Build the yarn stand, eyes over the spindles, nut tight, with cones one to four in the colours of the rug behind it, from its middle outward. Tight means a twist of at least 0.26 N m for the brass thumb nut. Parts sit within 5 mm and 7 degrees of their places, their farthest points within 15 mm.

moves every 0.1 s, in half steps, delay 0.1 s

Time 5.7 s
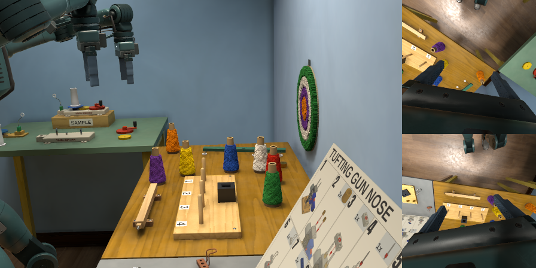C514 R429534522500600500466500594110e420492449 L437544606501600500466500594110e374499647

hold
B503499497
B512498490
B525496481
B537493471
B547491463
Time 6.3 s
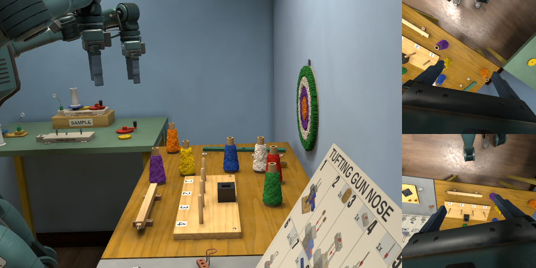C514 R435534519500600500469500595110e422492447 L446544603501600500470500595110e382499646

B555489456
B560488452
B563487449
B564486448
B563486449
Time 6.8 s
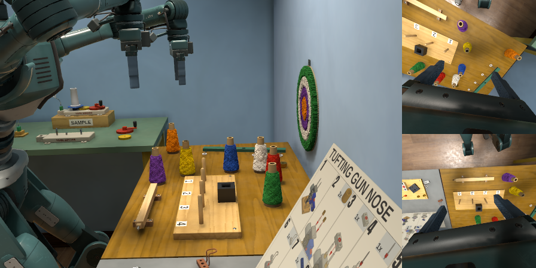C514 R465534502500600500488500599110e439492433 L492545582501600500488500599110e439499636

B559488453
B552490458
B544492465
B533494474
B522496482
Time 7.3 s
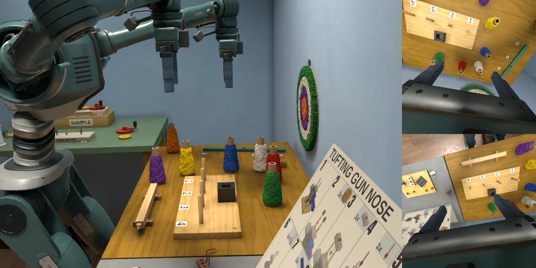C514 R485535485500600500502500600110e449492421 L523545560500600500503500600110e479499622

hold
hold
hold
hold
hold
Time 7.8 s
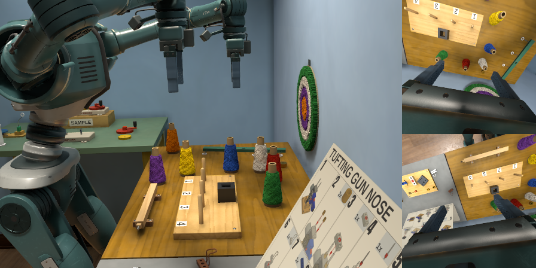C514 R486534484500600500504500600110e450492420 L525544559501600500504500600110e482499620

hold
hold
R500498492500502500500 L504508507500500500460
R499496480500504500500 L512522515500500500460
R499492465500508500500 L524540529500500500460
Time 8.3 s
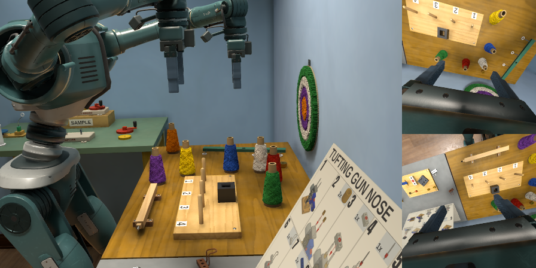C514 R486534482500600500505500600110e449492418 L526547560501600500504500600098e482500621

R499488457500510500500 L532556541500502500464
R500490463500508500500 L538568548
R499494473500506500500 L543574553
R499496488 L545576554
R499498496 L545576554
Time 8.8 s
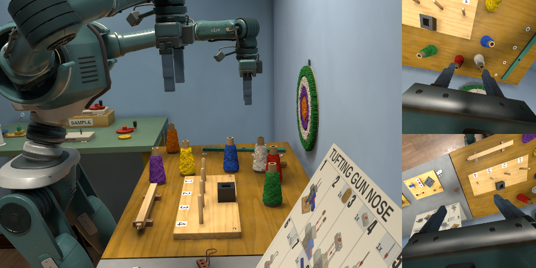C514 R486532474500600500512500599110e444494414 L537564573500600500505500600062e482509625

L544574555500502500500
L541576553
L534572541
L524564527
L512546513
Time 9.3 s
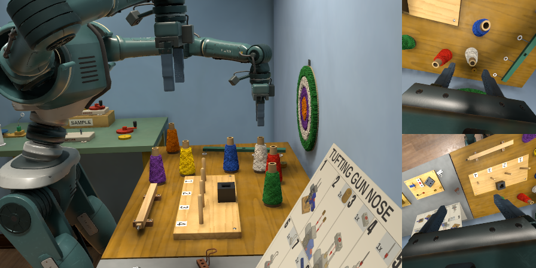C514 R486532474500600500511500599110e444494414 L546582584500600500506500600062e482517625

L505528505
L502516499
L499512498
hold
L500502500
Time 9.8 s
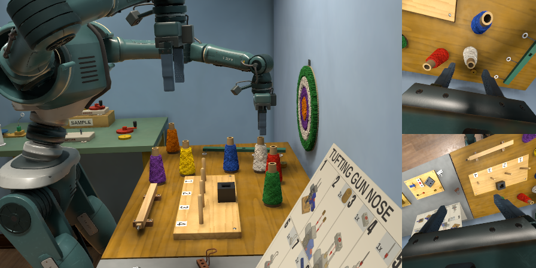C514 R486532474500600500511500599110e444494414 L547589585500600500506500600062e483521624

hold
L500500500
L498502501500500500492
L499510502
L497522503
L497536505
L495548505
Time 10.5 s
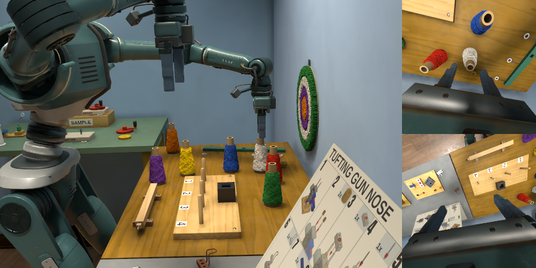C514 R486532474500600500511500599110e444494414 L546593586500600500506500600054e482524624

L497550503
L500546500
L500538500
L500528500
L500516500
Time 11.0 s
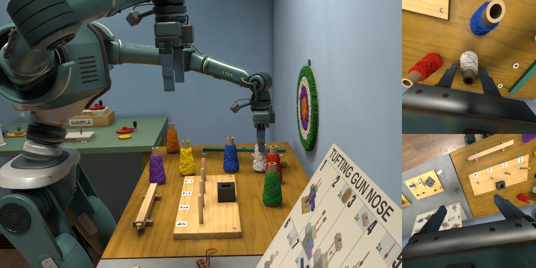C514 R486532474500600500511500599110e444494414 L546604586500600500506500600054e482529622

hold
L500500500
L500498500500500500483
hold
hold
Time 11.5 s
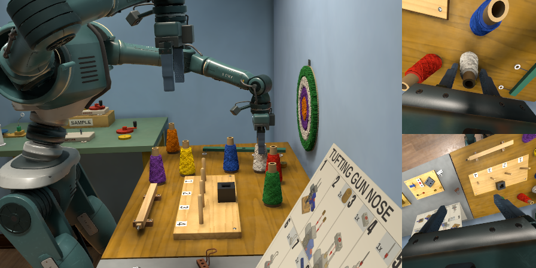C514 R486532474500600500511500599110e444494414 L546605586500600500506500600042e482529622

L500500500
L500500500500500500497
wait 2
L496488493
L490474484
L482448470
L472428458e499456513
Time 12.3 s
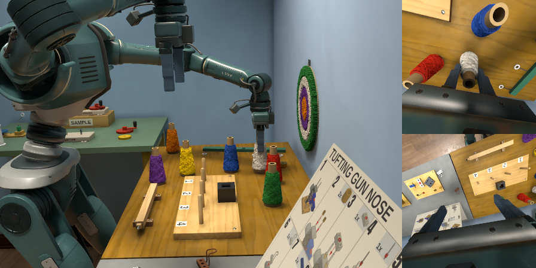C514 R486532474500600500511500599110e444494414 L544601584500600500506500600039e482526623

L468416449
L463412446
L462412444
L461414440
L457424431
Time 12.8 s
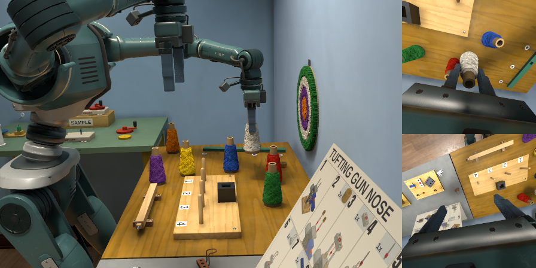C514 R486532474500600500511500599110e444494415 L535579570501600500506500600039e483514623

L453438424
L447462417
L443482410
L440494406
L440498406
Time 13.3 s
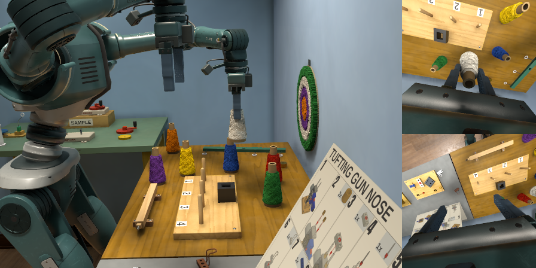C514 R486532474500600500511500599110e444494415 L522567548500600500506500600039e486510613

L442502406
L442508408e511492431
L443518410e508500430
L443526412500500500500
L447532419
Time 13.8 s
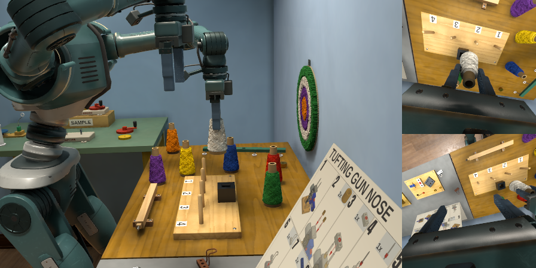C514 R486532474500600500511500599110e444494415 L507569526500600500506500600039e488509599

L456532429
L471526452
L483520474
L493512489
L499508498
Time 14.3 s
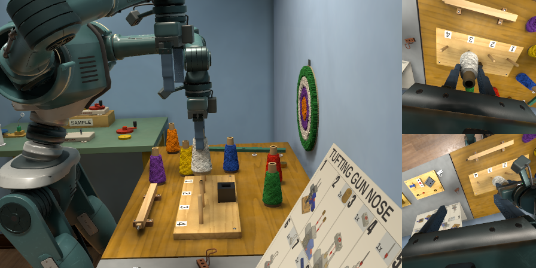C514 R486532474500600500511500599110e444494414 L497577509500600500506500600039e488513584

L502506499
hold
L500502500
hold
hold
hold
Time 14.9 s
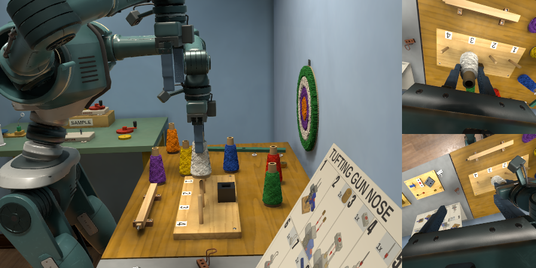C514 R486532474500600500511500599110e444494414 L497578509500600500506500600039e488514584

L499508502
L499516504
L499522504
L501522502
L500526500
L499532498
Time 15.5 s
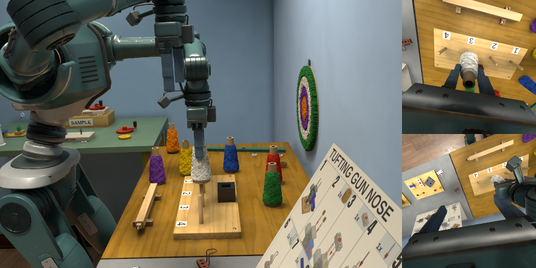C514 R486532474500600500511500599110e444494414 L497582510500600500506500600039e488516584

L500544500
L500554500
L499556498
L500552500
L500540500
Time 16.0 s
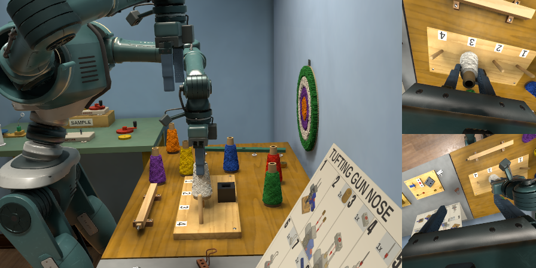C514 R486532474500600500511500599110e444494414 L497594510500600500506500600039e488523583

L498524501
L500510500
L500502500
hold
hold
L500502500500500500519
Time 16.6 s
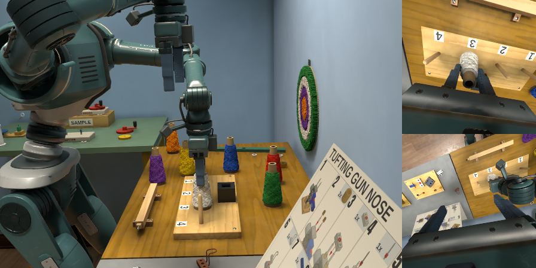C514 R486532474500600500511500599110e444494414 L497600510500600500506500600039e488526583

hold
hold
hold
hold
hold
L500494500
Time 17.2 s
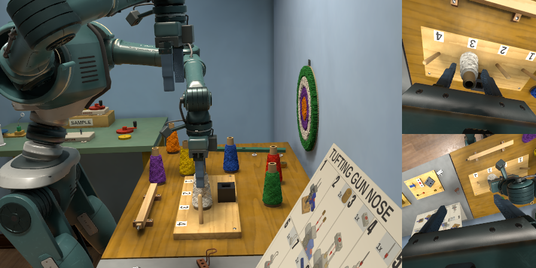C514 R486532474500600500511500599110e444494414 L497600510500600500506500600058e487526583

L500482500
R505504503500504500460 L500460500
R515510510500510500460 L500434500
R531524523500522500460 L505430519500498500500
R547540537500536500500 L516444552500492500500
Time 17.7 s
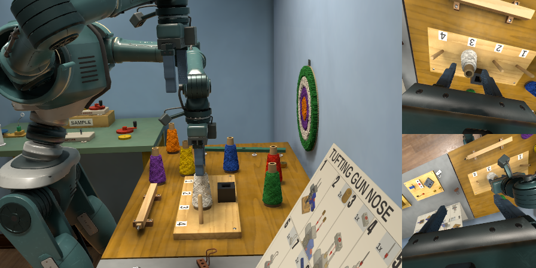C514 R488533475500600500517500599110e445494415 L497590510501600500506500600058e488522584

R560552548500546500500e555494543 L526466582501488502500
R568558554500552500460 L529480594501486502500
R573558555499556498464 L528488596500484500500
R573560557500558500500 L528490598500484500500
R571562558502556499500 L529488600500484500500
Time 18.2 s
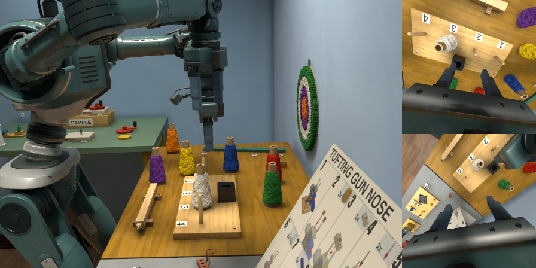C514 R507549489499600499562501578070e463494430 L504582535500600499492501600058e488515608

R571562558501556498500 L529488600502484501500
R571560556501556498500 L527488592502486501500
R573560555500556500500 L525490586500488500500e473488569
R573560557500556500500 L521492571500488500500
R571560558499556498500 L515496548
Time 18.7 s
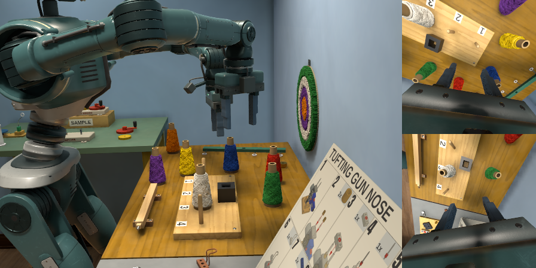C514 R526565504499600500593501537061e477501449 L511579559500600499480501598058e481513627

R571562556501556498500 L509498527502496499500
R573562555501556498500
R565562549500554500500
R554564541500552500500
R539556529501542498500
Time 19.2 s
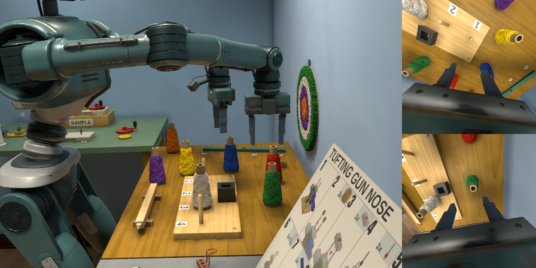C514 R542580516499600500600501493061e484511469 L513579562500600500478500598058e480513630

R521540515501526498500
R507524504499512498500
R500516500
R500510500
hold
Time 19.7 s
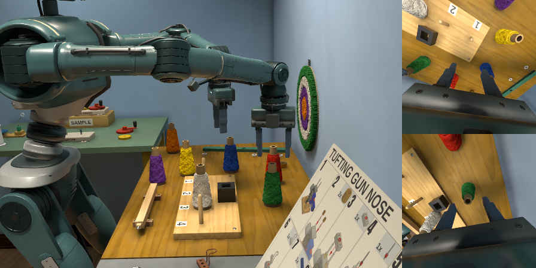C514 R546589519500600500597500476061e484518479 L513579562500600500478500598058e480513629

hold
hold
R499510498500500500492
R498524499
R496540499
R496550499
